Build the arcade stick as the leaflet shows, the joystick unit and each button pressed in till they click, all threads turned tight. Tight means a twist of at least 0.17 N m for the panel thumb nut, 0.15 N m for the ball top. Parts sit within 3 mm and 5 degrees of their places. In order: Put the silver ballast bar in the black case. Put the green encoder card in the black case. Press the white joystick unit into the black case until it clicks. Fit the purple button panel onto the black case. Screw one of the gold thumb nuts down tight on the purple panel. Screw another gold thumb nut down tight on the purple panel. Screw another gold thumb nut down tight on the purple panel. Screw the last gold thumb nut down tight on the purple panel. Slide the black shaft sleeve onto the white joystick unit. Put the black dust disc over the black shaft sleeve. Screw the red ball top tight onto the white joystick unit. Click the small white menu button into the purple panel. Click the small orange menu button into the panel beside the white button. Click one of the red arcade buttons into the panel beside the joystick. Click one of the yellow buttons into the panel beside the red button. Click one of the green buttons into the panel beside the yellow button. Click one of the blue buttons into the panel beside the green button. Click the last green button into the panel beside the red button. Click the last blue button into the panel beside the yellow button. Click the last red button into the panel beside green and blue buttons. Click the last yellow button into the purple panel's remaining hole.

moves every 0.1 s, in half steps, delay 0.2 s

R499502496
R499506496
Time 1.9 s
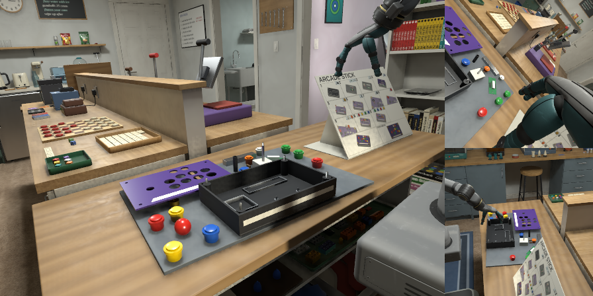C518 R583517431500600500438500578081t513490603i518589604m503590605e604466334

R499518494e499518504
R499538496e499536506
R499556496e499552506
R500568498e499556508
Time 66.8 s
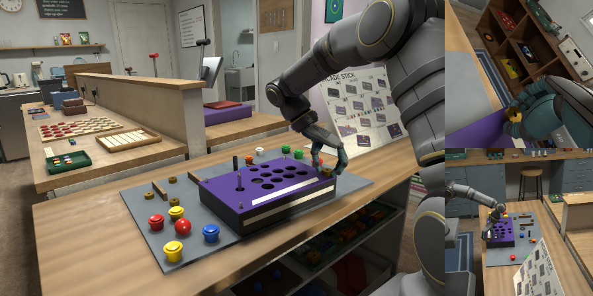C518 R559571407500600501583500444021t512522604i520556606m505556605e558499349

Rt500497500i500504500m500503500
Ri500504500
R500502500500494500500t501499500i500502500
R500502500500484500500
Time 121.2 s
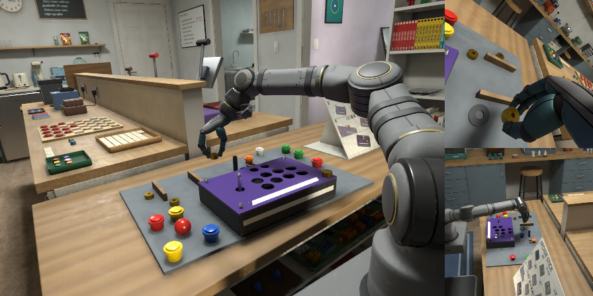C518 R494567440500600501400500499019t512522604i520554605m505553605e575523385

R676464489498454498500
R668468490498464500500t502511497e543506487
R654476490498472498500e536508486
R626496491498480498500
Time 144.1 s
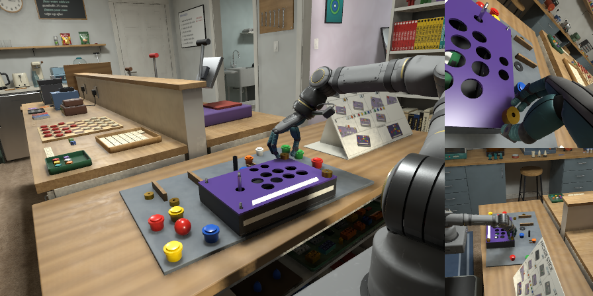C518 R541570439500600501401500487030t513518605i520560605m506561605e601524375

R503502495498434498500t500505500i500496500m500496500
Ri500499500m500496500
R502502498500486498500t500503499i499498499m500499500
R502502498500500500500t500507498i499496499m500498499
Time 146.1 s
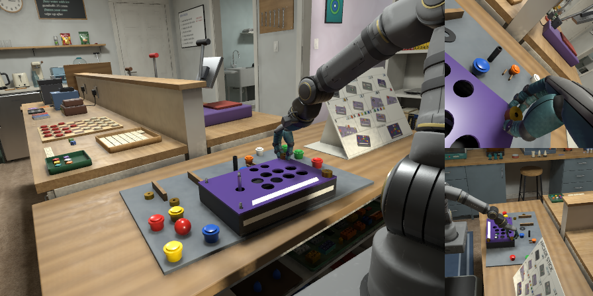C518 R540571438501600499472501596018t513525604i521554605m505556605e575487348

R508496499502596500500
R506498499502604498500e466514540
R506498501502616498500t499508497i498493498
R508498501502628498500
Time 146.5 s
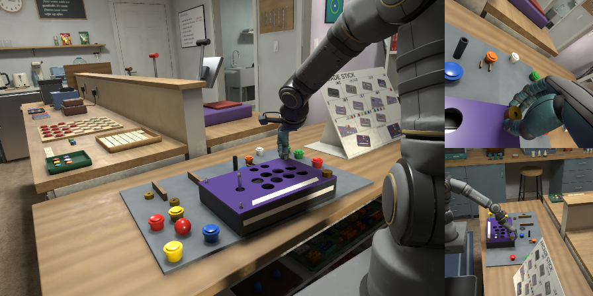C518 R540571438499600499522501598018t514525604i521555606m506557605e565487348

R508498499502638498500
R508500497499642496500
R503500495500644498500t500512497i499496499m500498500
R503502495498642498500
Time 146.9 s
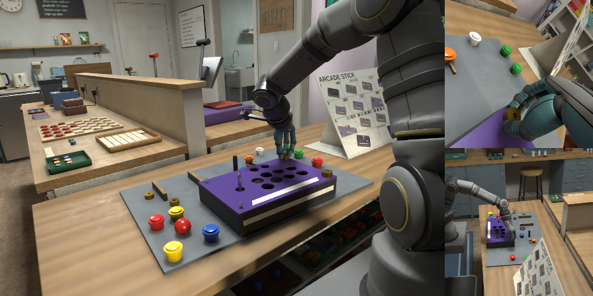C518 R541570439498600500579501561019t513523604i520553605m506554604e560492359

R503502495498626498500e455590590
R503502495498604498500t502509498i499497499
R503502495498568498500t501503500i500499500m500499500
R505502495500538500500t500499500i500501500m500500499
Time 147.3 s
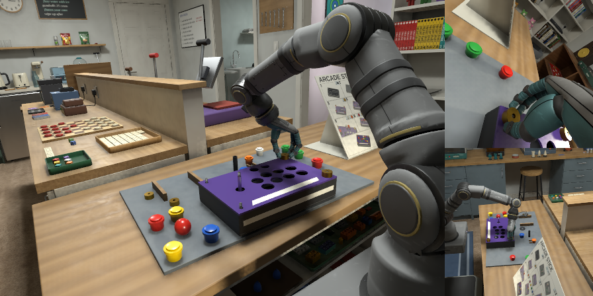C518 R541570439499600501600501492018t511523604i520553605m506554605e555503372

R503502495500516500500t500499500m500501500
R504502497t500498500i500502500m500503500
Rt501498500i500503500
Rt501496500i500504500m500504500
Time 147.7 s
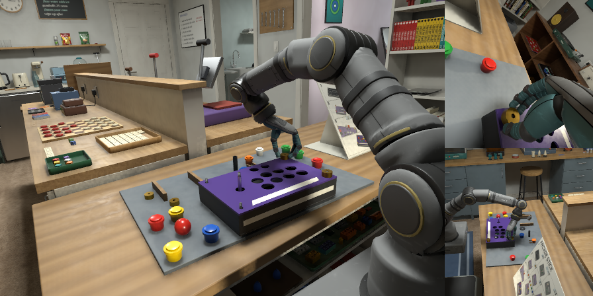C518 R541570438500600501595500469022t511520605i520554605m506555604e554507375

hold
Rt501499500i500504500
Rm500502501
R504502497500494500500
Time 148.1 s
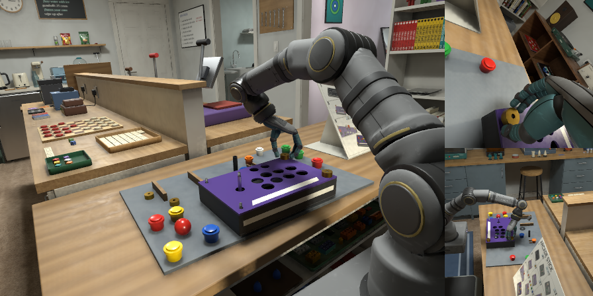C518 R541570438500600501595500469030t512517605i520559606m506559604e554507375

R502502498500482500500
R502502498500464500500
R502500498500442500500
R504500497500416500500
R504500497500390500500e524444444
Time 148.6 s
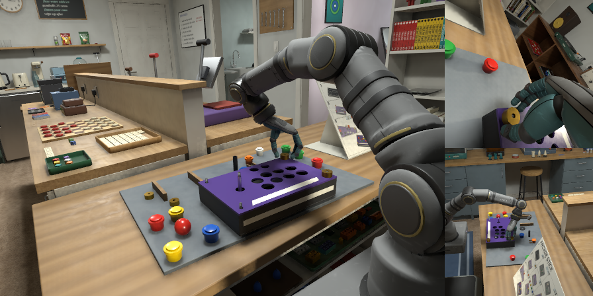C518 R541570438500600500598500480030t512518605i520561606m506560605e554504372

R504502497500372500500
R504502497500362500500
R502500498500362500500
R504500497500364500500
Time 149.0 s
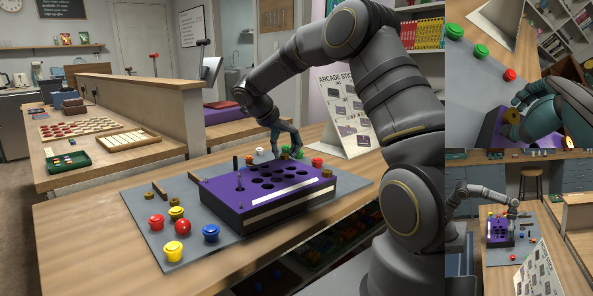C518 R541571439500600500593500537030t512518605i520561606m506560605e560494361

R503500495500372500500
R504500497500384500500
R504500497500396500500
R504500499500404502500
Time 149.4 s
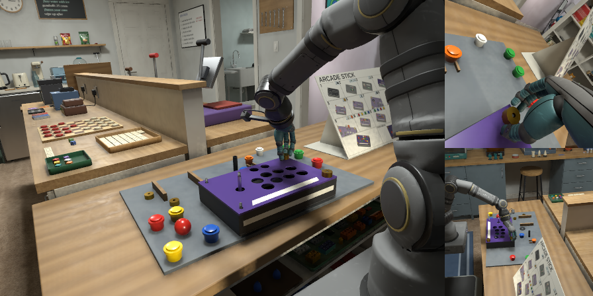C518 R541571438500600500544500590030t512518605i520561606m506560605e565487349

R506500499500408502500e547502501
R506500499500410502500
R506500501500410502500
R504498501501410504500e620542540
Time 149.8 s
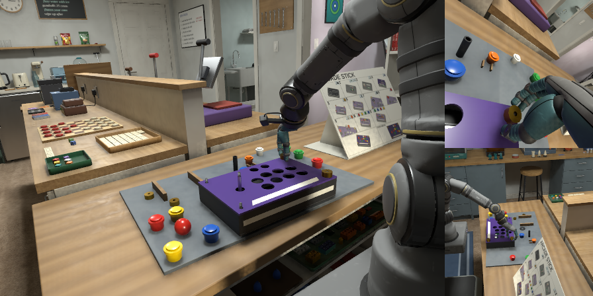C518 R540571438501600499493501600030t512518605i520561606m506560605e571486347

R504496501501406504500
R506494501501402504500m500501500
R506494501501392504500
R506494501501380504500
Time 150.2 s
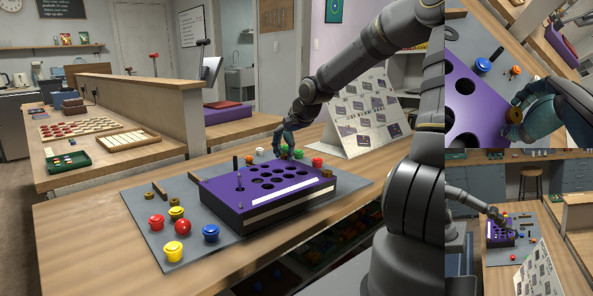C518 R540571438502600500446501584030t513518605i520561606m506560605e591494353

R506498501499368504500
R506502499498362502500
R506504499498358502500
R504504497498358500500
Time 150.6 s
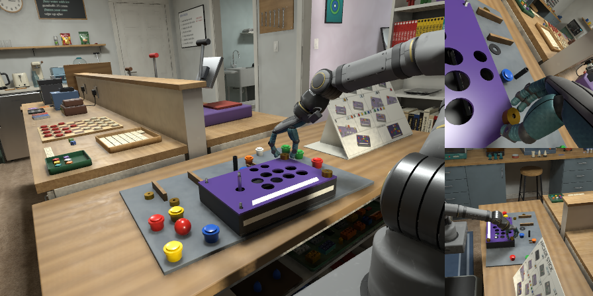C518 R540570439501600501406501534031t513518605i520561606m506561605e605514365

R504504497498368500500t500506500i500494500m500495500
R503504495498386500500
R503504495498416500500t500506500i500494500m500495500
R501502496498450500500t500502500i499499500m500499500
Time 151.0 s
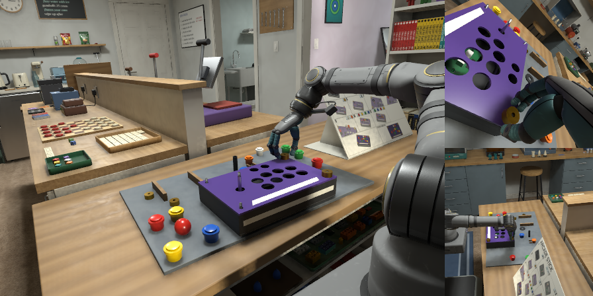C518 R541570439500600501408501461026t513520605i520558606m506559605e595526380

Rt500505498i499497499m500499499
Rt501509497i499496498m500497498
R502502498500512500500t501510497i499495498m500496498
R504502497500542500500t501511497m500496499e526492486
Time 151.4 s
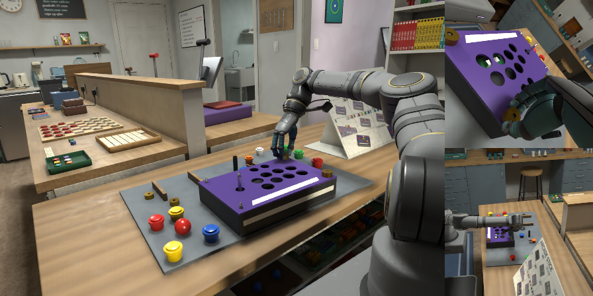C518 R541570438500600500423500437020t513523604i520555605m506556605e589528383

R504500497500576500500
R502500498500608500500
R502500498500628500500t500510498
R502500498500640502500i500495499e555416409
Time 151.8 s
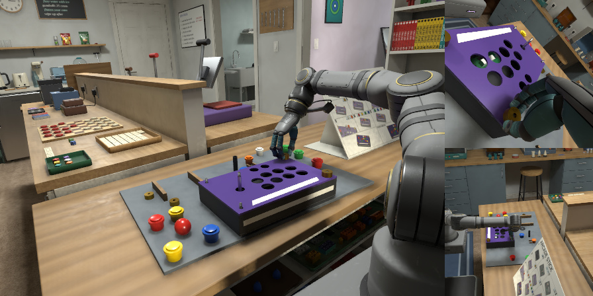C518 R541570438500600500410501457019t513524604i520555605m506556605e597525378

R504500497500644502500
R504500497501642504500
R504502499501634504500
R504504499503622504500
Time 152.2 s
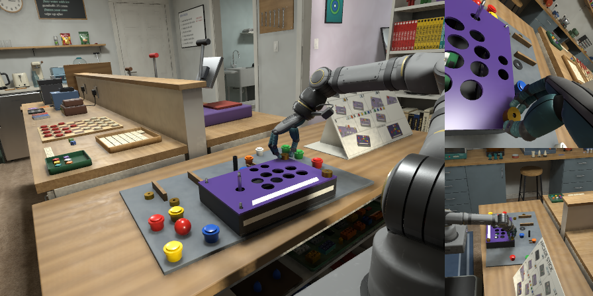C518 R541570438502600500404502529019t512524604i521554605m506556605e605511362

R504504499502610502500
R506502499502602502500
R508500499502598500500
R508498499502594502500
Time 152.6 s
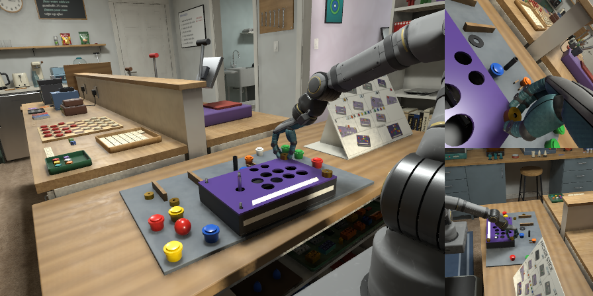C518 R540571438501600499437501578018t512524604i521554605m506556605e594496353

R506496499502594502500t502509497i499497499m499495498
R506496499502592502500
R506496499502596500500
R506496501502598498500
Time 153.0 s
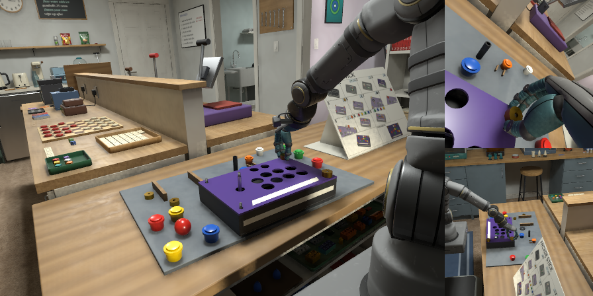C518 R540571438500600499490501600018t513525604i521554605m505556605e569486347

R506496501502608498500e467520550
R506498501502622498500
R506498499502634500500t499505499m500496499
R506498499502642498500
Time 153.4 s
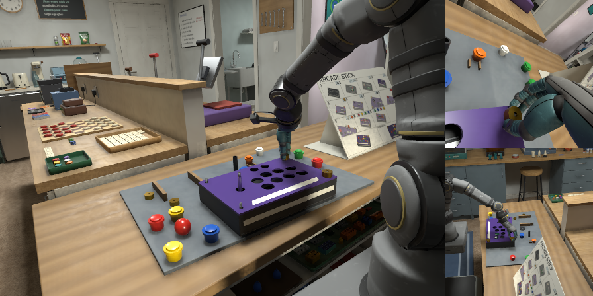C518 R540571438500600499536501593018t514525604i521555605m505556605e564487349

R504500497502644498500t500509498m500498500
R502502498500644498500t502511498
R501502496500634498500t503512497e452590596
R504502497500616500500
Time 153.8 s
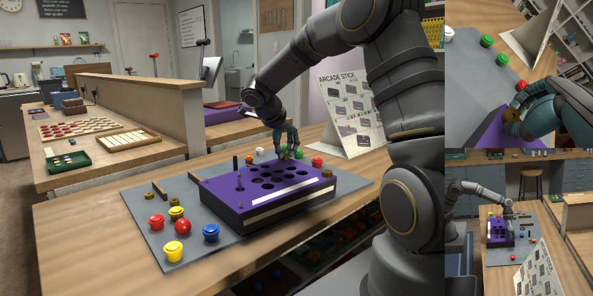C518 R541570439499600500593500536019t511522604i520554605m505554604e557496364

R504502497498586500500t502506499i500498500m500499500
R504502497498554500500t500499500i500499500m500499500
Rt500498500i500501500m500501500
Rt500498500i500502500m500502500
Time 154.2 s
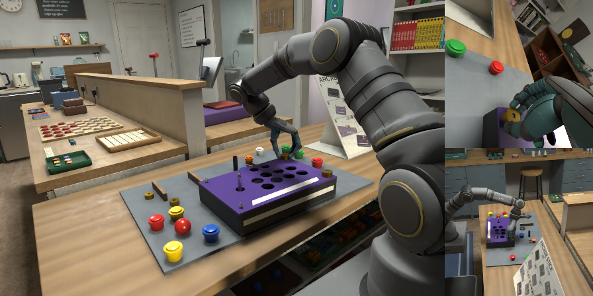C518 R541570439501600501597500476019t511523605i521554605m505555605e553506374

Rt500498500i500503500m500503500
R504504497500500502500t500497500i500503500m500503500
Ri500503500m500503500
R504502497t501498500m500503500
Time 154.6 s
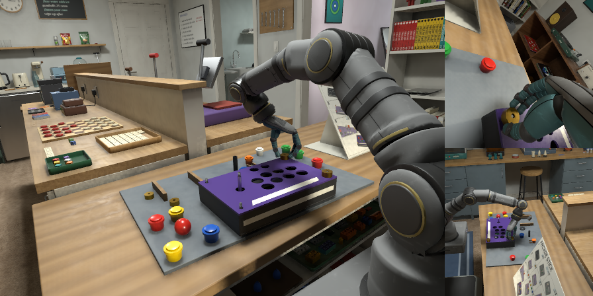C518 R541570439501600500595499469025t511520605i521557605m505557605e553507375

R504502497500498500500i499502500
R504502497500488500500t502500500
R504502497500474500500
R504502497500452500500t501500500i500501500
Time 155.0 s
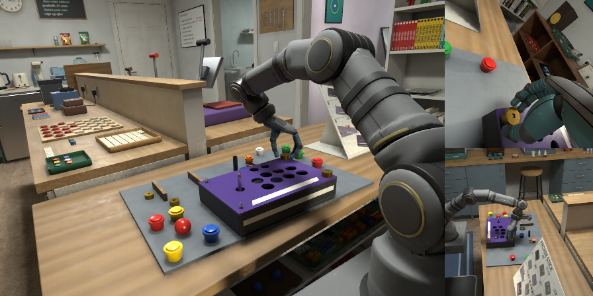C518 R541570439500600500596500470029t512518605i520559605m505560605e553507375

R504500499500430502500
R504500497500404502500
R504500497500382500500
R502500498500366500500e535438426
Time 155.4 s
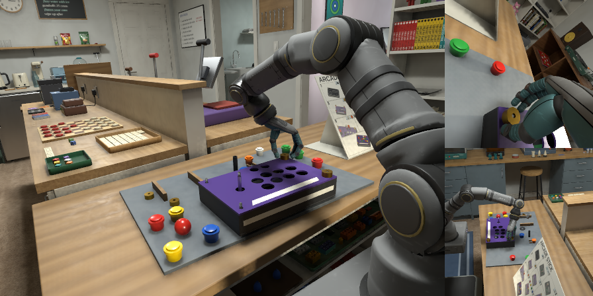C518 R541571439500600500600500495029t513518605i520560605m505560605e554503371

R502500498500360500500
R504500497500362500500
R503500495502366500500
R503502495502378500500
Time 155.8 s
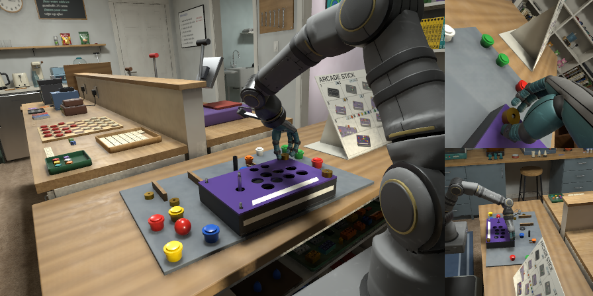C518 R541570439500600499573500569030t513518605i520560605m505560605e561490356

R504502497502390502500
R504502497500400502500
R504500499500406502500
R506498499500410500500e554506506
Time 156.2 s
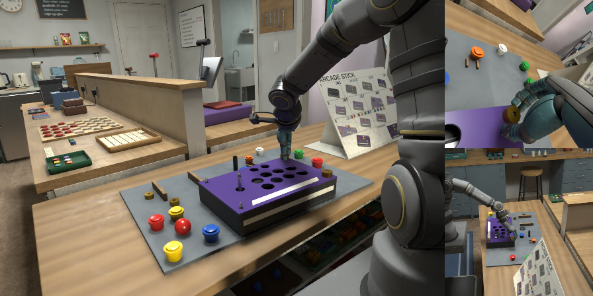C518 R541571438501600499517500598030t513518605i520560605m505560605e566486347

R506498501500410502500
R506498501500410502500
R504496501501408504500
R504496501501404504500
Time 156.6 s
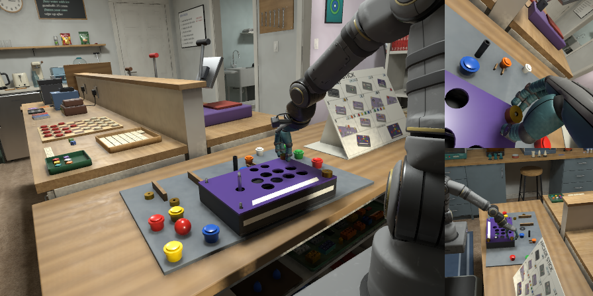C518 R540571438502600499469501595029t513518605i520560605m505560605e577488348

R504494501501398504500
R506494501501386504500
R506496501499374504500
R506500501499366504500
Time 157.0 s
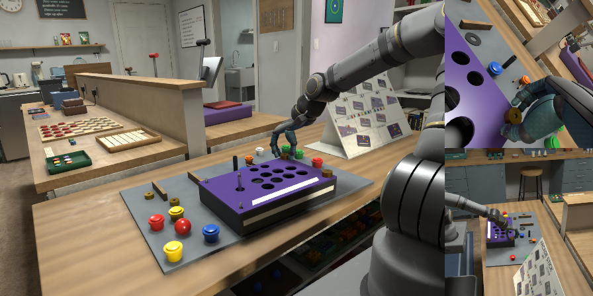C518 R540571438502600500424501565029t513518605i520560605m505560605e597500356

R506502499498360502500
R506504499498358502500
R504504497498360500500t500503500i500498500m500498500
R504506497498376500500t500505500i500496500m500496500
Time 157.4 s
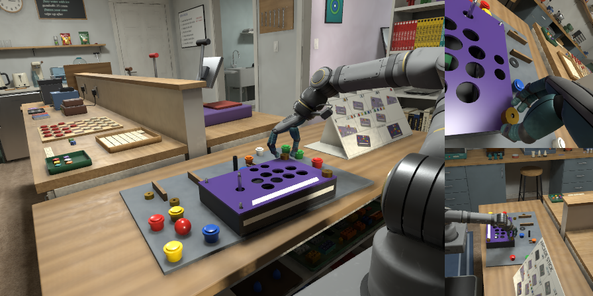C518 R541570439501600501400501497029t513518605i520560605m505560605e603518371

R503504495498398500500t500505500m500496500
R503502495498434500500t500505500i500496500m500496500
R503502495t499500500i500501500m501500500
Rt500504499i500499500m500499500
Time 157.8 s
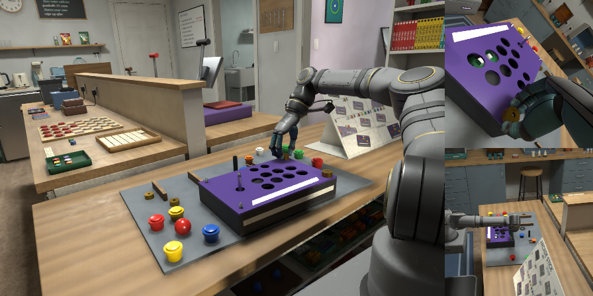C518 R541570439499600501419500441022t513523605i520557605m505557605e591527382

R502502498500500498500t500508498i499497500m500497499
R502502498500526500500t501511497i499496499m500496498e511498494
R502502498500558500500m500496498
R502502498500594500500t501511497i500495498m500495498
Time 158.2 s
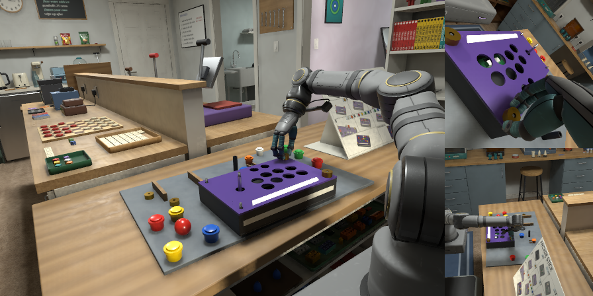C518 R541570439500600500421500439020t513524604i520556605m505556605e589527383

R502500498500620500500i500496499
R502500498500636502500t500507499i500497500m500496500e563424413
R502500498500642502500
R502500498501642504500t500508498m500496499
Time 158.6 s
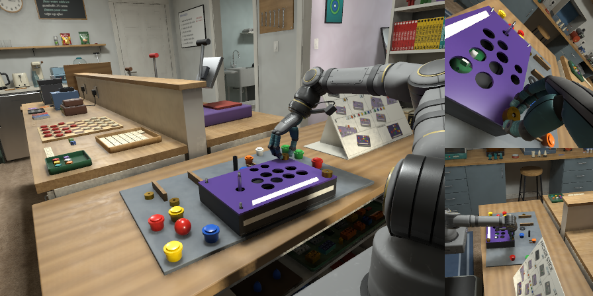C518 R541570439502600500400502491019t513524604i520555605m506556605e602520372

R504502497501640504500t501510497m499495498
R504504497501628504500t503512497i499497499
R504504497502616502500
R506504497502606502500t504512497i499496499m500494498
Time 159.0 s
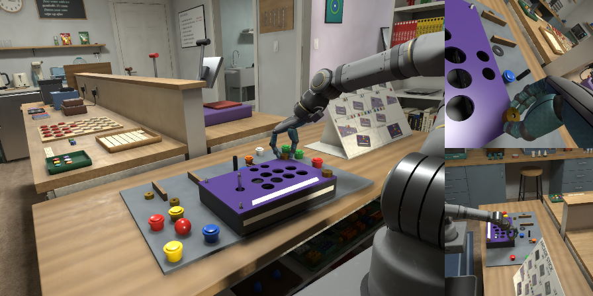C518 R540570438501600499421501562018t511524604i520555605m505555605e600502357

R506502497502598500500
R506498497502596500500
R504496499502594500500
R504496499502592502500
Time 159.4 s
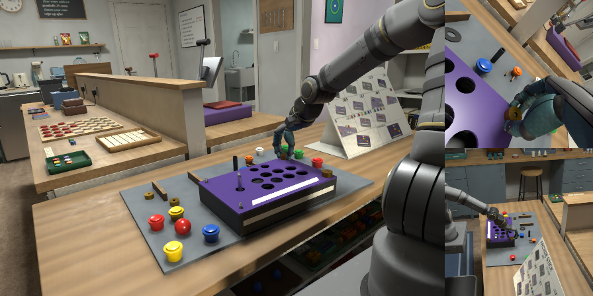C518 R541571438501600499466501594018t512525604i520555605m505555605e578488349

R504496499502592502500
R504496499502596500500
R504496499502602498500e463516538
R504496501501616496500
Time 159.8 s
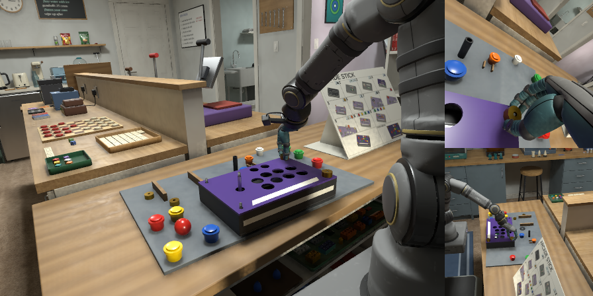C518 R541571438499600499516501599018t513525604i520556605m505555605e565486347

R504498501501628496500
R504498501502638498500
R504498499502642498500
R504498499502644498500
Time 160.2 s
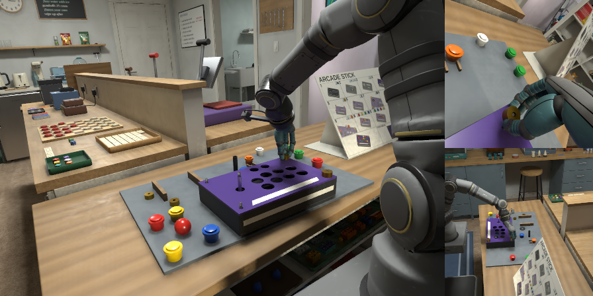C518 R541571438499600499573501569018t514524605i520555605m505554605e561490355

R504498497500642498500t500512497m500496499
R504500497500626498500e455590590
R504500497498604498500t501509498i500497499m500497499
R504500497498570498500t501503499i500499499m500499499
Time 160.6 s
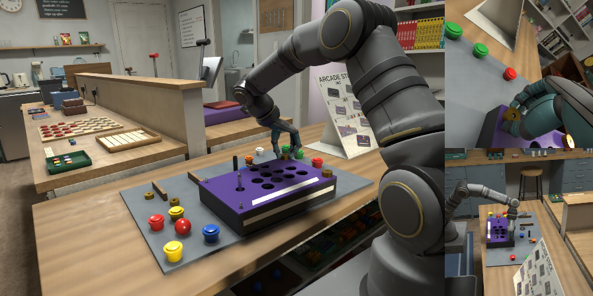C518 R541571439499600501600501500018t512523605i520554605m505554605e554500369

Rt501500500i500501500m500500499
R504500497500516500500t501499500i500502500m500501500
Rt501499500i500503500m500502500
Rt501498500i500503500m500503500
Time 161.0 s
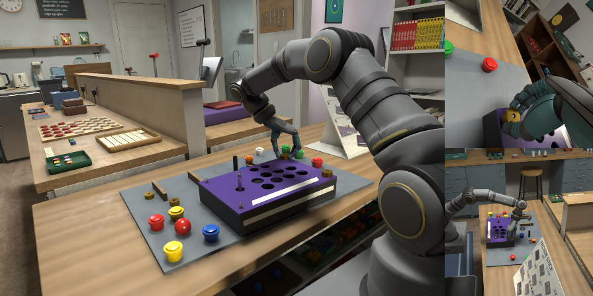C518 R541571439500600500595500470021t512522605i520555605m505555605e552506374

Rt501496499i500504500m500505500
hold
hold
R502500498500488500500t500499500i500501500
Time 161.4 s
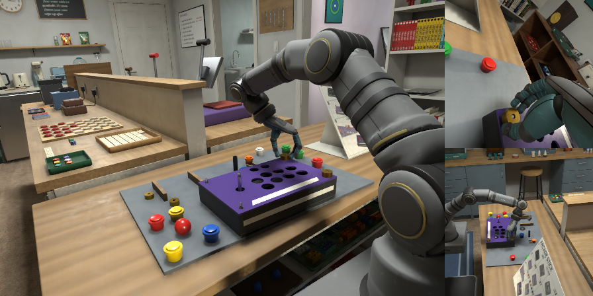C518 R541570439500600500595500469027t513519605i520559605m505558605e552507375

R502500498500474500500
R502500498500450500500t500501500
R504502497500430500500
R504502497500402500500
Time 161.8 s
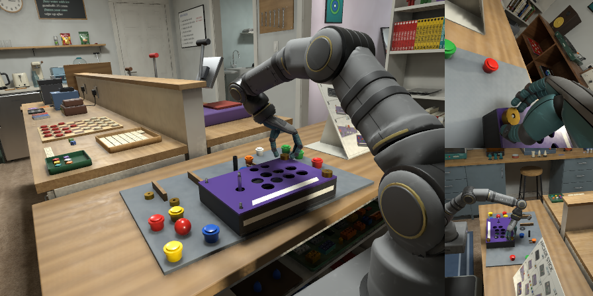C518 R541570439500600500598500480030t513517604i520560605m505560605e553505373

R504502497500382500500
R504500497500366500500e535436426
R504500497500362500500
R503500495500362500500
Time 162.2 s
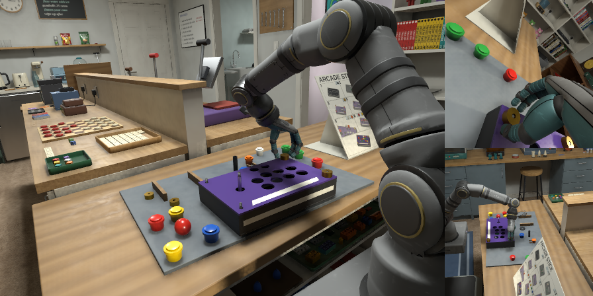C518 R541571439500600500593500537030t513518604i520560605m505560605e557495362

R501500496500366500500
R501500496502378500500
R504500497502390502500
R504502497500400502500
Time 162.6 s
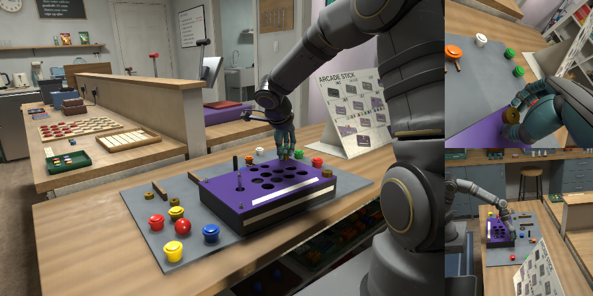C518 R541571438500600499552500586030t513518604i520560605m505560605e562488352

R506500499500406502500
R506498499500410502500e552506508
R508500501500410502500
R507498503500410502500
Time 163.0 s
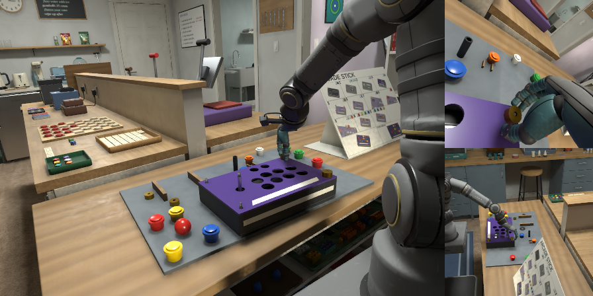C518 R540571438501600499492501600030t513518604i520560605m505560605e568486346

R505496503501408504500
R504494501501404504500
R504494501501398506500m500501500e631588563
R504494501501386504500
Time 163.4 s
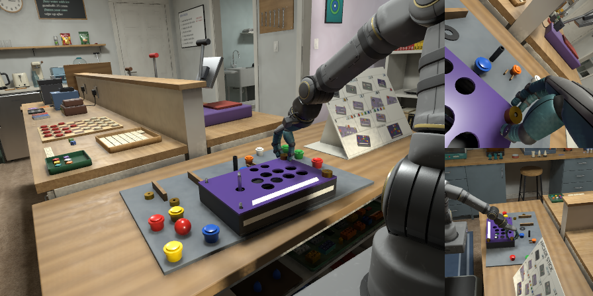C518 R540571438502600499451502587030t513518604i520560605m505560605e580489350

R506496501499374504500
R506498501498366502500
R506502499498360502500
R506504499498360502500
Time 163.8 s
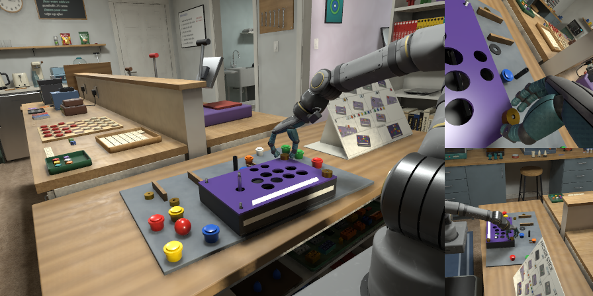C518 R540570439501600501406501534030t513518604i520560605m505561605e603509363

R506504497498362502500t499502500i500498500m500498500
R504504497498376500500t499504500i500496500m500496500
R503504495498398500500
R503504495498434500500t500504500i500496500m500496500
